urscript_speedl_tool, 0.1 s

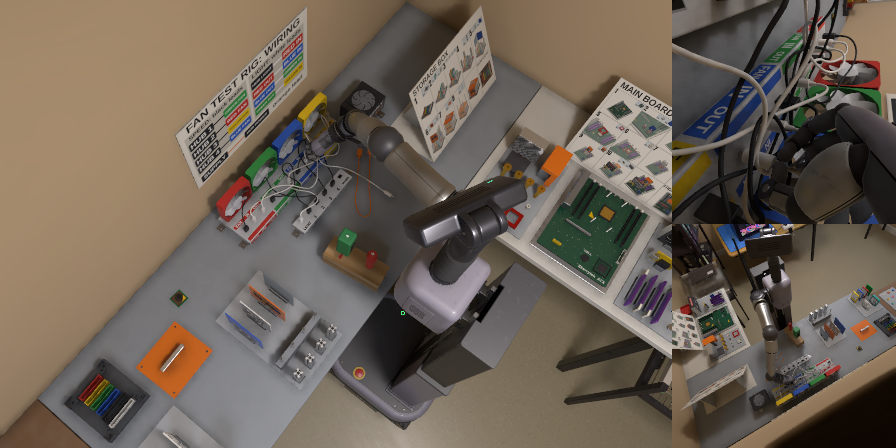R -5 1583 873, -44 82 38, -65 0 -76, 0, tips 16 32 88, 16 47 89, 5 36 58, -8 34 52. Base. Camera 2443, 4 93 36, 100 -5 0

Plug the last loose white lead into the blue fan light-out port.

speedl(in_tool([0.000, 0.000, 0.000, 0.00, 0.00, 0.00]), a=5)
rq_move(242)
set_thumb([-0.005, -0.018, 0.007])
set_index([-0.004, 0.020, 0.007])
set_middle([0.000, 0.000, 0.000])
set_ring([0.000, 0.000, 0.000])
set_base([0.000, 0.000, 0.00])
